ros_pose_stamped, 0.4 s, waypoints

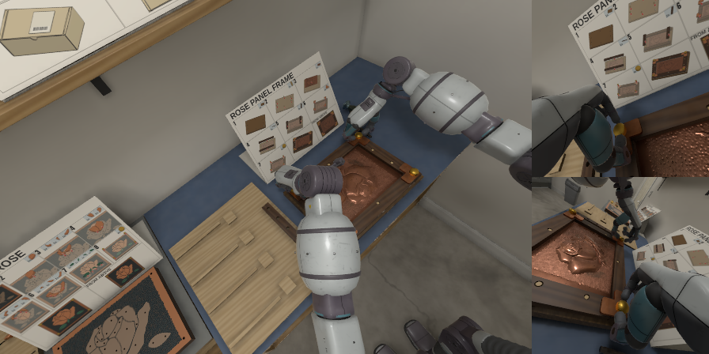R 754 -188 843, 2 4 -100, 15 99 4, 14, tips 24 34 133, 26 83 135, 8 55 93. L 710 140 845, 4 0 -100, -95 -32 -4, 14, tips 24 -33 133, 26 -82 135, 9 -54 92. Base. Camera 341 328 1607, 52 -16 -84, -52 -84 -16
right_pose: {position: {x: 0.7541, y: -0.1882, z: 0.8432}, orientation: {x: 0.077, y: 0.997, z: 0.021, w: 0.009}}
right_gripper: {position: 0.0145}
right_thumb: {thumb_x: 0.0245, thumb_y: 0.0338, thumb_z: 0.1332}
right_index: {index_x: 0.0256, index_y: 0.0827, index_z: 0.1351}
right_middle: {middle_x: 0.0084, middle_y: 0.0545, middle_z: 0.0925}
left_pose: {position: {x: 0.7104, y: 0.1404, z: 0.8455}, orientation: {x: -0.813, y: 0.582, z: -0.019, w: 0.011}}
left_gripper: {position: 0.0144}
left_thumb: {thumb_x: 0.0243, thumb_y: -0.0335, thumb_z: 0.1329}
left_index: {index_x: 0.0261, index_y: -0.0823, index_z: 0.1348}
left_middle: {middle_x: 0.0089, middle_y: -0.0543, middle_z: 0.0923}
base: {forward: 0.0000, left: 0.0000, turn_left: 0.000}

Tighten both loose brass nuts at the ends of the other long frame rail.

right_pose: {position: {x: 0.7541, y: -0.1867, z: 0.8462}, orientation: {x: -0.110, y: 0.994, z: 0.027, w: -0.001}}
right_gripper: {position: 0.0117}
right_thumb: {thumb_x: 0.0244, thumb_y: 0.0340, thumb_z: 0.1332}
right_index: {index_x: 0.0267, index_y: 0.0771, index_z: 0.1351}
right_middle: {middle_x: 0.0084, middle_y: 0.0543, middle_z: 0.0924}
left_pose: {position: {x: 0.7091, y: 0.1397, z: 0.8467}, orientation: {x: -0.907, y: 0.420, z: -0.012, w: 0.023}}
left_gripper: {position: 0.0087}
left_thumb: {thumb_x: 0.0243, thumb_y: -0.0360, thumb_z: 0.1329}
left_index: {index_x: 0.0261, index_y: -0.0783, index_z: 0.1348}
left_middle: {middle_x: 0.0089, middle_y: -0.0544, middle_z: 0.0919}
base: {forward: 0.0001, left: 0.0001, turn_left: 0.000}
